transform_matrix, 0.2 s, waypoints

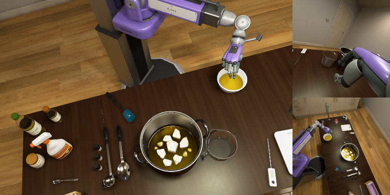R 644 -110 260, 27 -34 -90, -4 -94 34, 33, tips 15 24 122, 23 72 123, 6 72 123, -8 31 79, -18 32 71. Camera 766 -802 1328, -35 31 -88, 83 54 -14
matrix: 0.962 -0.040 0.272 0.644 0.057 -0.939 -0.339 -0.110 0.269 0.342 -0.901 0.260; gripper: 0.033; thumb: 0.015 0.024 0.122; index: 0.023 0.072 0.123; middle: 0.006 0.072 0.123; ring: -0.008 0.031 0.079; little: -0.018 0.032 0.071

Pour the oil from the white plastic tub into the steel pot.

matrix: 0.970 0.089 0.227 0.637 0.165 -0.925 -0.341 -0.056 0.180 0.368 -0.912 0.220; gripper: 0.034; ring: -0.008 0.031 0.078
